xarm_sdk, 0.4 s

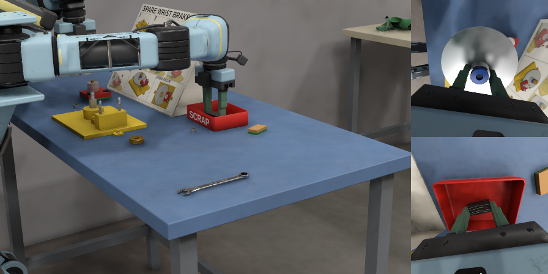R 633 -153 31, -1 0 -100, 14 -99 0, 47. L 399 223 133, 0 0 -100, 100 1 0, 44. Base. Camera -326 -1636 533, 50 81 -31, 84 -54 -2
right.set_servo_cartesian([632.6, -152.9, 30.8, 179.9, 0.4, 7.8])
right.set_gripper_position(363)
left.set_servo_cartesian([399.4, 223.0, 133.3, 179.8, 0.0, 90.5])
left.set_gripper_position(338)
base.move(0.0, 0.0, 0.0)

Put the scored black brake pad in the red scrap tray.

right.set_servo_cartesian([630.3, -153.6, 20.0, 179.8, 0.0, 7.8])
right.set_gripper_position(290)
left.set_servo_cartesian([398.8, 222.8, 137.3, 179.8, 0.0, 90.5])
left.set_gripper_position(261)
base.move(-0.2, 0.0, 0.0)
